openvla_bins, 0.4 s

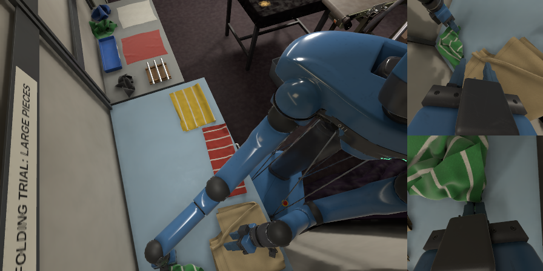R -150 571 857, 11 68 73, -97 22 -6, 7. L 107 419 760, -62 47 63, 52 -35 77, 43. Base. Camera 1826, -4 -41 -91

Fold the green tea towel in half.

129 118 123 130 129 128 16 128 128 128 128 128 128 116 128 128 128
